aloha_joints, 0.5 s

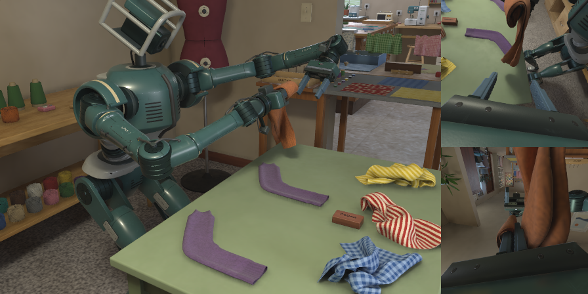R joints 76 17 -72 93 -49 8 112, 489 173 1053, 19 97 16, -94 23 -25, 4. L joints 101 50 -80 52 -47 114 -86, 503 324 1014, -20 -68 -70, -96 27 1, 70. Torso joints 245. Base. Camera 1035 -1054 1362, -51 78 -35, 84 54 -2
[1.766, 0.873, -1.396, 0.908, -0.827, 1.981, -1.494, 0.64, 1.321, 0.298, -1.261, 1.632, -0.851, 0.134, 1.953, 0.03, 0.245, 0.000, 0.000, 0.000]

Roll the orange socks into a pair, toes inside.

[1.766, 0.874, -1.396, 0.908, -0.827, 1.981, -1.494, 0.64, 1.207, 0.260, -1.164, 1.600, -0.688, 0.200, 2.052, 0.00, 0.245, 0.000, 0.000, 0.000]
